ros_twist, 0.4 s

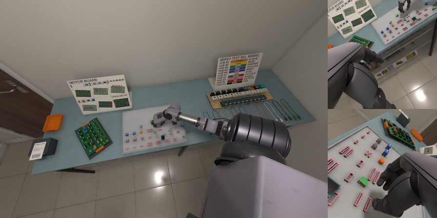R 382 -361 69, 5 1 -100, 80 60 5, 25, tips 15 27 124, 22 67 125, 5 67 125, -11 40 66, -27 38 59. L 346 280 370, -23 8 -97, -55 81 20, 96, tips 15 12 123, 26 -105 124, 5 -106 125, -16 -106 122, -40 -102 103. Base. Head -64 60. Camera 189 -60 936, 22 -45 -87, -90 -44 0

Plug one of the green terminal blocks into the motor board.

right_twist: {linear: {x: -0.102, y: -0.009, z: -0.013}, angular: {x: -0.01, y: 0.02, z: -0.78}}
right_gripper: {position: 0.025}
right_thumb: {thumb_x: 0.000, thumb_y: 0.000, thumb_z: 0.000}
right_index: {index_x: 0.000, index_y: 0.000, index_z: 0.000}
right_middle: {middle_x: 0.000, middle_y: 0.000, middle_z: 0.000}
right_ring: {ring_x: 0.000, ring_y: 0.000, ring_z: 0.000}
right_little: {little_x: 0.000, little_y: 0.000, little_z: 0.000}
left_twist: {linear: {x: 0.000, y: 0.000, z: 0.000}, angular: {x: 0.00, y: 0.00, z: 0.00}}
left_gripper: {position: 0.096}
left_thumb: {thumb_x: 0.000, thumb_y: 0.000, thumb_z: 0.000}
left_index: {index_x: 0.000, index_y: 0.000, index_z: 0.000}
left_middle: {middle_x: 0.000, middle_y: 0.000, middle_z: 0.000}
left_ring: {ring_x: 0.000, ring_y: 0.000, ring_z: 0.000}
left_little: {little_x: 0.000, little_y: 0.000, little_z: 0.000}
cmd_vel: {linear: {x: 0.000, y: 0.000}, angular: {z: 0.000}}
head: {pan: 0.00, tilt: 0.00}
